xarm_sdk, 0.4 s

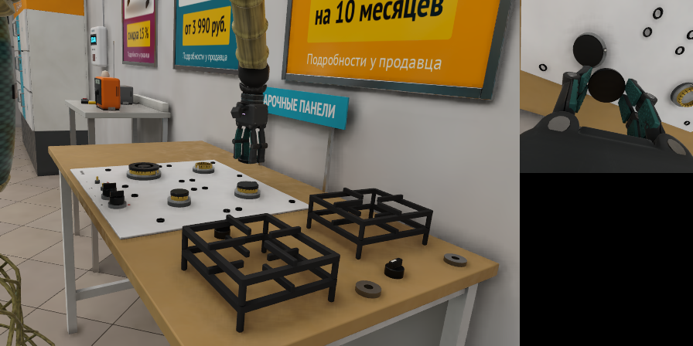R 761 74 108, 0 0 -100, -25 97 0, 57. Base. Camera 283 -965 344, 43 87 -24, 90 -43 7
arm.set_servo_cartesian([760.8, 74.4, 108.0, -179.8, 0.2, -165.3])
arm.set_gripper_position(435)
base.move(0.0, 0.0, 0.0)

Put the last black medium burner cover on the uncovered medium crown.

arm.set_servo_cartesian([735.7, 173.4, 100.0, -180.1, 0.3, -165.3])
arm.set_gripper_position(362)
